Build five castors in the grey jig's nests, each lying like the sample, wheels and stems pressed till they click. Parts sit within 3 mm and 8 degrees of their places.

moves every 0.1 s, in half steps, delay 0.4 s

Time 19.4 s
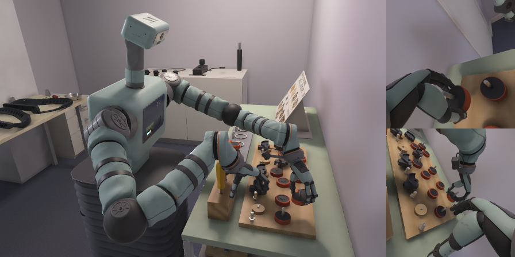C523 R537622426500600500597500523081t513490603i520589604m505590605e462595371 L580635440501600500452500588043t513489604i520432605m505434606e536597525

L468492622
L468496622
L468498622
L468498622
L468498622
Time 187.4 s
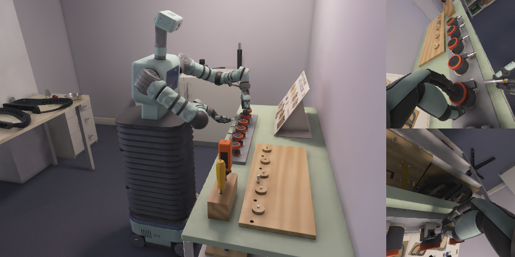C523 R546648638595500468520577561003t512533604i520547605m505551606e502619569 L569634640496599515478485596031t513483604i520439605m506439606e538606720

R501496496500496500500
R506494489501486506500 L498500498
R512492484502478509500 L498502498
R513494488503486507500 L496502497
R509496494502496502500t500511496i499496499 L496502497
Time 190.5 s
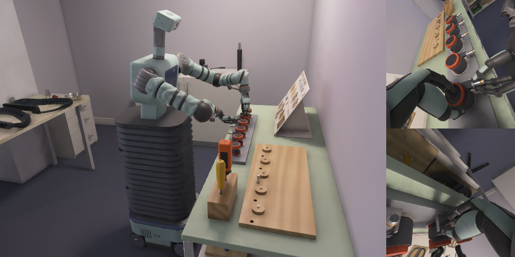C523 R556648633598506479509576564003t512533605i521546605m505551606e508607560 L568638639497599513477486596027t513482604i519443604m505442604e536609719

R483498505 L497504504i503490502
R485498505 Li502490502
Li501490501m500496502
hold
Ri499497499m500493497 Lm499497501
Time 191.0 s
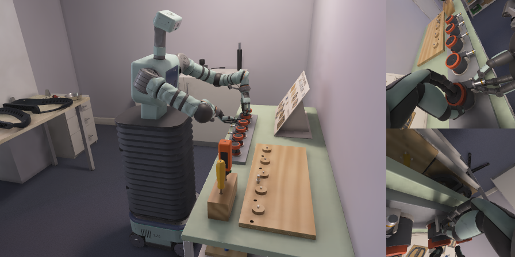C523 R555648634598505479510576564003t512534604i521546605m505551606e507608560 L569638639496599514477486596030t513482604i520442605m505439605e537609719

Rt501509497i499498499m500494497 L498506500m499498501
R496498499t500503499i500499500m500498499 L498500500
R500496498500500500500t500499500i500501500m500501500 L498492498500500500500
Rt500499500m500501500 L498484498i500493500m500499501
R496496499t500498500i500502500m500502500 L498478500i499500499m500502499
R487496501t500498500i500503500m500502500 Li499506499m500503499
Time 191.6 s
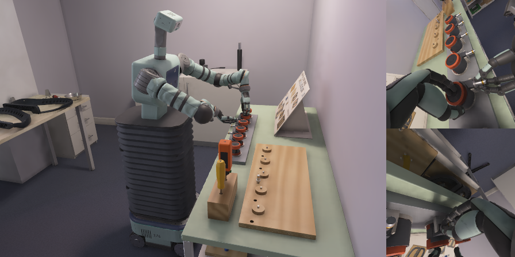C523 R554648634598505478510576564001t512534604i520545605m505551606e507609561 L568637639496599515478485596032t513482604i521439606m506437606e537609719

R477496503t500493500i500507500m500505499 L498492500i499507499
R464492507506500501500t500488500i500514500m500510499 L498496502
R458486508514502503500t501488500i499516499 L497496504
R468476506527504508500i500509500m500505500 L499496504
R483464503542506513500i500502501m500499500e494498472 L499494504
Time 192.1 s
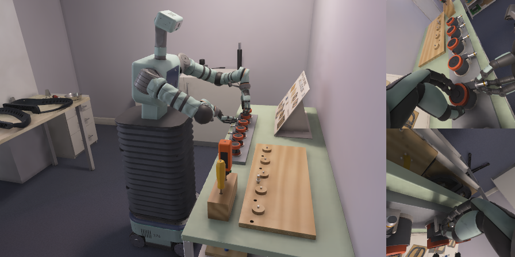C523 R554647634598505478510576564006t512532605i520547605m505554606e507609560 L569634639496599514478485596034t513482604i520434606m505437606e538607720

R492460500552508515500t500498500m500498500 L501494506
R498456498556510516500 L500494508
R500454498556514516500i500499500 L500494508
R498454498556518518500 L500494510
R500458488554520517500 L501494513
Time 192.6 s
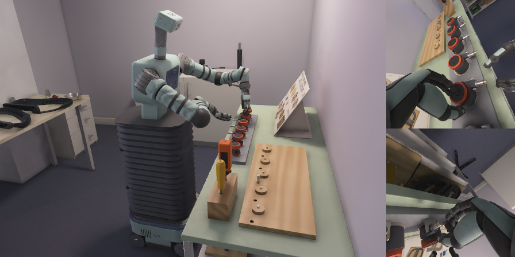C523 R546643636596516478508562578031t513519605i520562605m505562605e504612557 L569634640496599515478485596032t513483604i520439605m505438606e538606720

R501464474552522517500 L501494515
R504474442550524516500e457512444 L503496515
R507484409546524516500 L503494515
R509492387542526515500 L503494515
R511494380540528514500 L503494517
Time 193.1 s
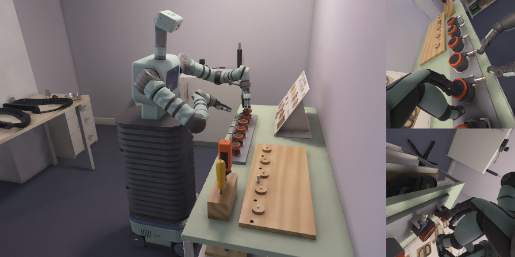C523 R546632635588542480515516598031t513518605i520561606m505561605e498617550 L570633643496599514478485596032t513483604i520439605m505438606e537605723

R509494377538530516500 L502496521
R509496377536530516500 L504496521502500500500
R511498378536532516500e426468435 L504496521
R511496378535534518500 L504498521
R511496378533536519500 L504500521
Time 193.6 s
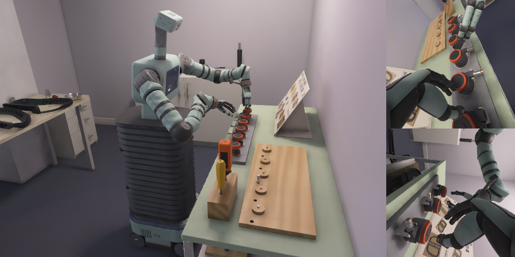C523 R548629611575564483538478590031t513518605i520561606m505561605e480618530 L571632648496599515478485596032t513483604i520439605m505438606e536604726

R511496378529538518500 L504500521
R511496378529538518500 L504500519
R511496378527538518500 L505498517
R513496380525540519500 L503500517
R513498378523542519500 L503500517
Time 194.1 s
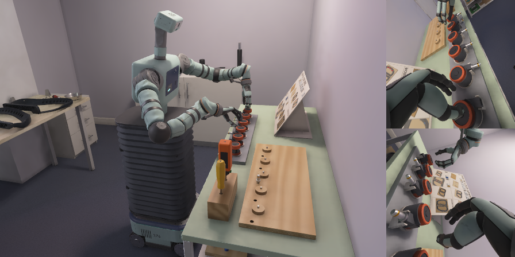C523 R550629577558580487568461562031t513518605i520561606m505561605e460608513 L573632654496599515478484596032t513483604i520439605m505438606e534603730

R511498378521542519500 L503500515
R511498380518542520500 L501500513
R511504380518544522500 L500500510e496508499
R510512382516544522500 L500500510
R510520382512544521500 L500500508
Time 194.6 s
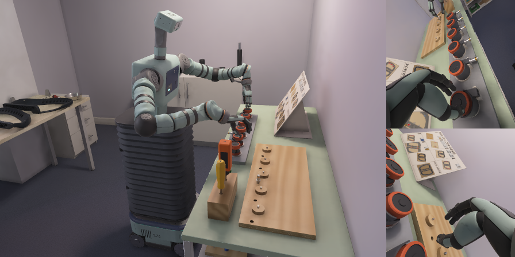C523 R553629543539592492591464522031t513518605i520561606m505561605e450596506 L574633659496599515478484596032t513483604i520439605m505438606e532603733

R512526382510544522500 L500500508
R511528388508542522500 L501500506
R509526396506538522500
R508520422503530517500 L499498504
R505512454500518510500
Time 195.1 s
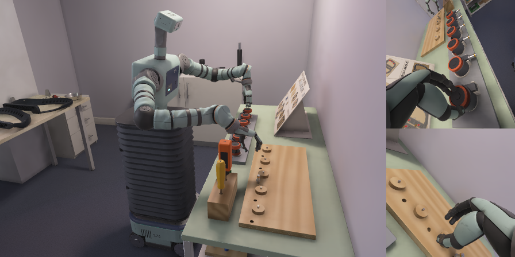C523 R555632509517598497596483478031t513518605i520561606m505561605e452589504 L575634661496599515478484596032t513483604i520439605m505438606e531604734

R500504480497508505500
hold
R500496502
hold
hold
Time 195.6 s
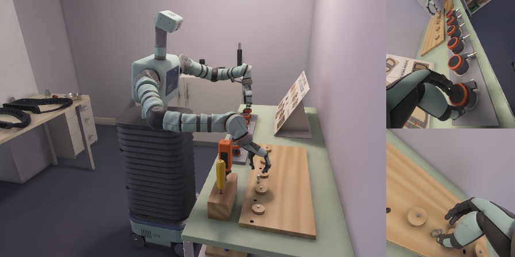C523 R557639485500600502586501449031t513518605i520561606m505561605e463590507 L575634662496599515478484596032t513483604i520439605m505438606e531604735

hold
L500498502
R499496504 L499498504
hold
hold
R498498502
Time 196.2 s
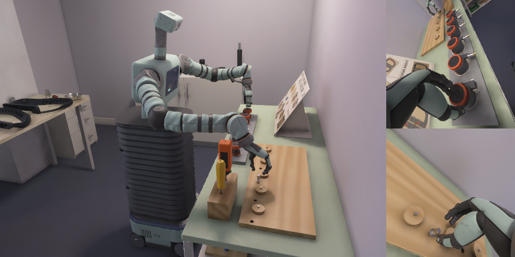C523 R558639484499600500585501448031t513518605i520561606m505561605e464591507 L575634662496599515478484596032t513483604i520439605m505438606e531604735

hold
R498506502t500505500i500494500m500495500
R496522501500502500500
R495530503t500505500i500493500m500495500
R497530504t500505500i500493500m500495500
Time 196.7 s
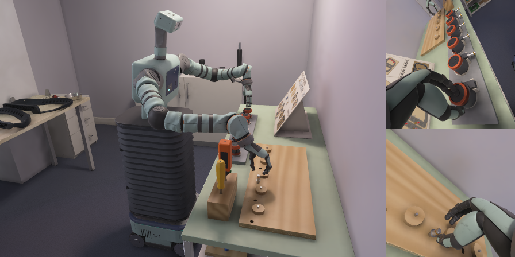C523 R558639484499600500585501448031t513518605i520561606m505561605e464591508 L575634663496599515478484596032t513483604i520439605m505438606e530604735

R498524502t500504500i500493500m500495500
R498516500t500504500i500493500m500495500
R498508502t500505500i500493500m500494500
Rt500505500i500493499m500494500
Rt500505500m500494500
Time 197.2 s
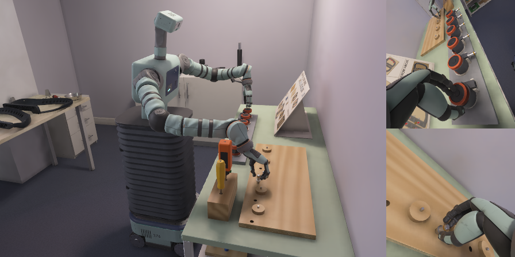C523 R557646484499600500585501447016t513524605i520552606m505554606e464594508 L575634663496599515478484596032t513483604i520439605m505438606e530604735

Rt500501499i499496499m500498499
Rt500506498i498496499m500497498
R498496502t501510497i498494498m500495497
R498490502t501513496i498493497m500494497
R498472502
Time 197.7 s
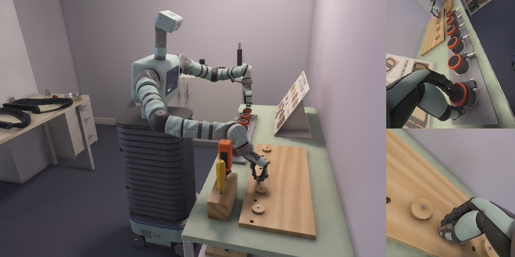C523 R557648484499600500585501447006t513528605i521545606m505548607e465595509 L575634663496599515478484596032t513483604i520439605m505438606e530604735

R497448504t502511496m499493496
R496434518499496496500
R496430540497488493500
R494442570496480489500e474474486
R493464601493472484500
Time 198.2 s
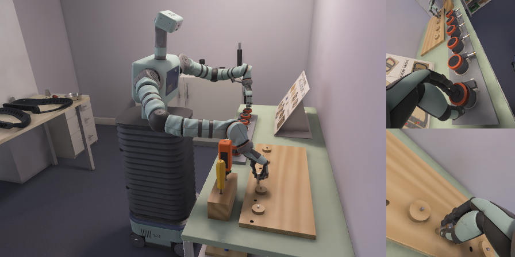C523 R557645484499600500585501447004t512530604i521544606m506548606e464594508 L576634663496599515478484596032t513483604i520439605m505438606e530604735

R492480619492466482500
R492484625492462482500
R492486629490462481500
R492488629488462481500
R492488629488462481500
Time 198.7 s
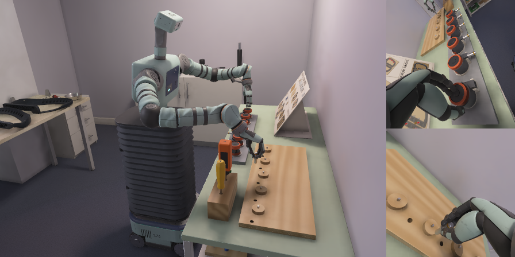C523 R557631502510599496592489463002t512531604i521544606m505546604e457587505 L575634663496599515478484596032t513483604i520439605m505438606e530604735

R490492629485462483500
R490496629481460482500
R490500629477460481500
R488500628477460481500
R488500626475462483500t503510497i497493498m500496499
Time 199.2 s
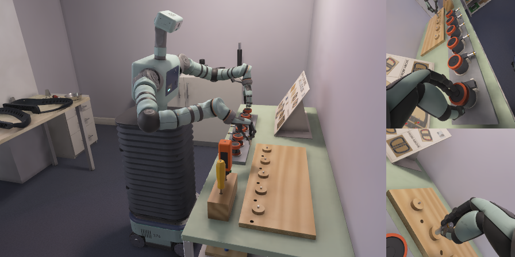C523 R556628537529595491595470499002t512531604i521544606m505546604e454593506 L575634663496599515478484596032t513483604i520439605m505438606e530604735

R488502626473462482500
R488502626471462482500e556536544
R488502624471464484500e563530550
R488502624469466483500e567528559
R488502624466468485500e572524566
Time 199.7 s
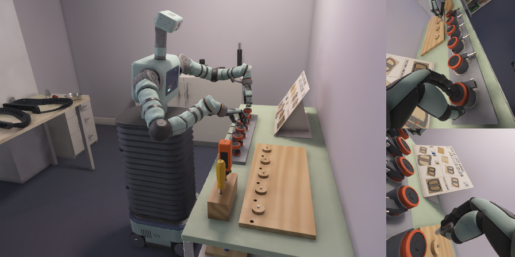C523 R554629571550585484582460541002t512531604i521544606m505546605e463606513 L575634663496599515478484596032t513483604i520439605m505438606e531604735

R488500626464468484500e574516575
R488502626464470486500e575510583
R488502624462472486500e573502591
R488502624460472486500e571496599
R488502624460474488500e566488606
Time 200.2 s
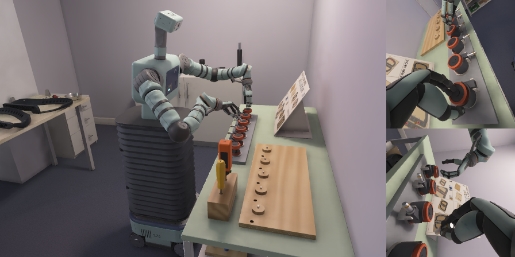C523 R553629603566572479560466573002t513530604i520544606m505545605e480615528 L576634663496599515478484596032t513483604i520439605m505438606e530604735

R489504622460476488500e556482612
R490502618458478487500e545474616
R489508600456480487500e536470603
R492518570451482488500e526468581
R496528538448482487500e519470557
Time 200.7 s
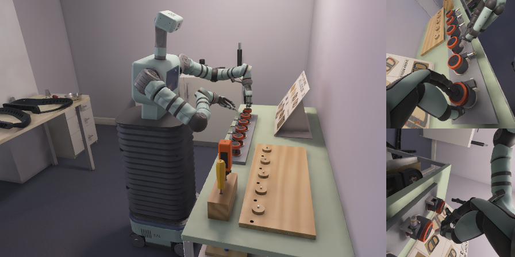C523 R551630641582551474532496595002t513530604i520544606m505545605e500616555 L576634663496599515478484596032t513483604i520439605m505438606e530604735

R497534514444484486500e514472540
R500540500442488486500
R500540498442490486500
R501538496447494489500
R505536495459498491500e486516530
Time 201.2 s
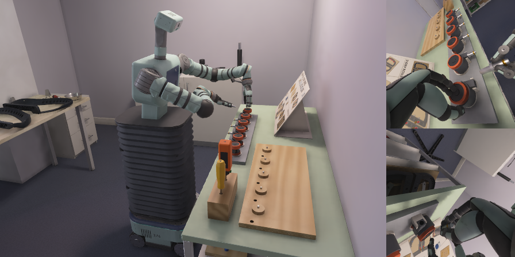C523 R550635661592526471517538591002t513530604i520544606m505545605e509609580 L576634663496599515478484596032t513483604i520439605m505438606e530603735

R507530495473498494500e482524519
R505520495486500497500e488520508
R503510496e493512503
hold
hold
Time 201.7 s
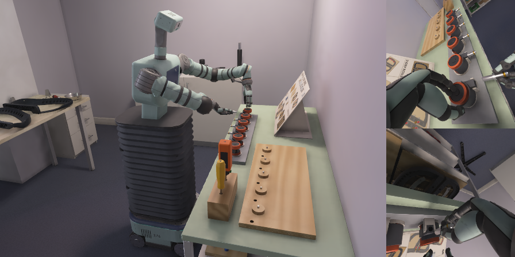C523 R552646661596502471519574564002t513530604i520544606m505545605e509608590 L576634663496599515478484596032t513483604i520439605m505438606e530603735

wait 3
R496496497
hold
R496496497
hold
hold
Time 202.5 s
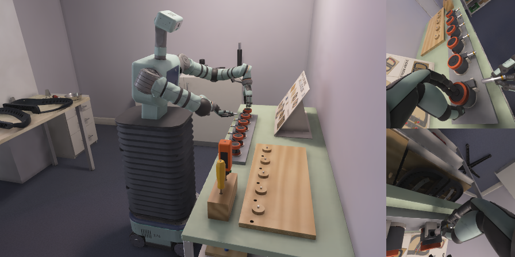C523 R553648661596500471519577561002t513530604i520544606m505545605e507611591 L576634663496599515478484596032t513483604i520439605m505438606e530604735

R507498495500492500500 L496498499
R514498493502488502500t501511497m500498499e509492475 L496500499500498498500
R514496491502492502500e502500480 L498502498
R509496494e498504489 L496502497
R507496495e501502496 L496500499
R507496497e502498498 L496500499
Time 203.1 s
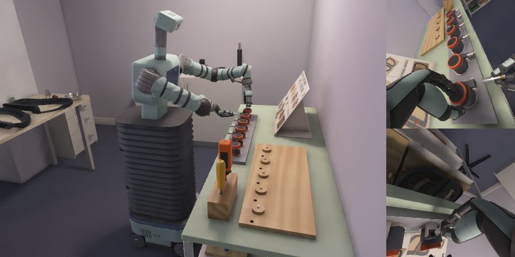C523 R553648660596500473517577562002t513530604i520544606m505545605e507610589 L575634663496599515478484596032t513483604i520439605m505438606e530604735

R507496497 L498502500
R505496495
hold
hold
hold
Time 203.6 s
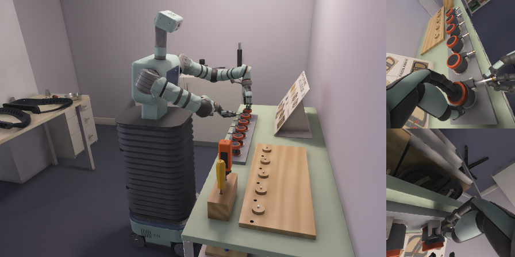C523 R557648659597501476514576563002t512531604i520544606m505546605e508611586 L575636663496599515477484596032t513483604i520439605m505438606e530604735

hold
hold
L496496497
hold
L496496497
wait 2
R507498497 L498508500
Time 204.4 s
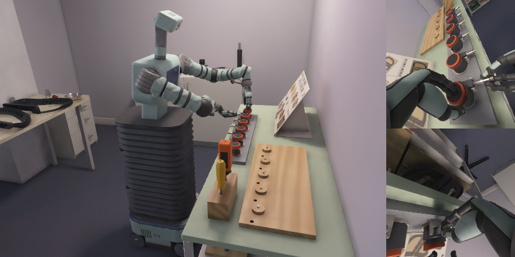C523 R558648658597501476514576563002t512531604i520544606m505546605e508610586 L575636663496599515477484596032t513483604i520439605m505438606e530605735

R513496495 L498518502
R518496493 L498518502
R520498494 L498522502
R522498494 L499524504m501499501
R522498494 L499526506i501497502
R522498492 L499526506m501496502
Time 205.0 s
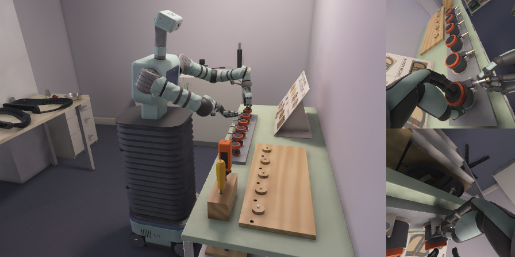C523 R560648658597501476514576563002t512531604i520544606m505546605e508609586 L575638663497599515477485596030t513483604i520440605m505440605e529606734

R526498491498500500500 Li501496502
R526498491t502511496m500496499 Li501496502m501496502
R522496492 Li501495502m501496502
R513496497 L499520506m501495502
R500496500 L499514506i502495502
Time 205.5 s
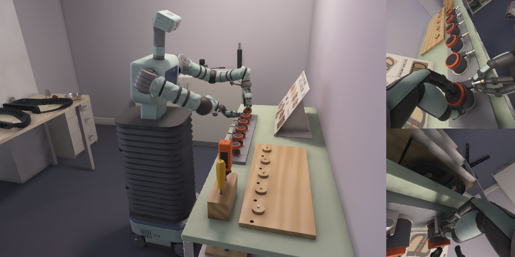C523 R563648657597502477514576563002t512530605i520543606m505545604e509608586 L575638662498599513476487596029t513482604i519441604m505441604e529607734

R491496502 L499508504i502495502
R485496503 L499506504m500495501
R485496503 L497506504i501494501
hold
L496506501
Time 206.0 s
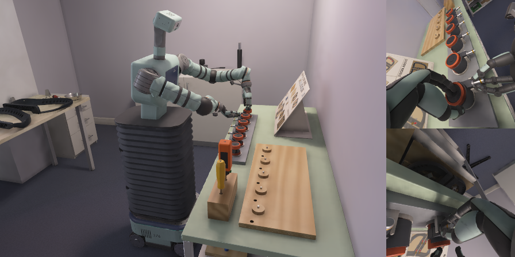C523 R562648657597501477514577563002t512530604i520543606m505545605e509608586 L575638662497599513476486596030t513482604i520440605m506440605e529606734

Rt502510497m500495497 Li500495501m500498501
Rt501507498i499494498m500496498 L498506502502500500500
R496496499t500502499i500498499m500499499 L498500500i499495500m500499500
R500496498t500499500i500501500m500501500 L498494500500500500500
Rt500499500 L498484498
Rt500498500i499502500m500502500 L498476500i500500499m500502500
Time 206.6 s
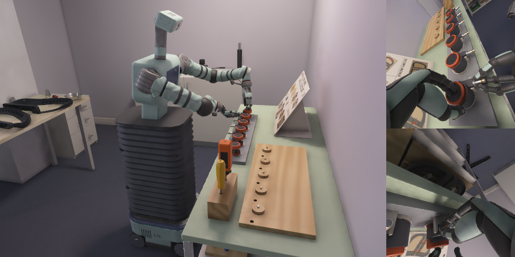C523 R562648657597501476514577562002t512530604i520544606m505546605e509609586 L575637663497599514477485596032t513482604i521439606m506437606e529606735

R490498500t500497500i499502500m500503500 L499476506i500503500
R479496504t500494500i499506500m500506500 L503476517i500504500
R466488507t500490500i500517499m500511500 L507464534i500503500
R458476508t501490500i500519498m500511500 L512450550e495472523
R464448507t501494500i499513498e504494501 L514440558
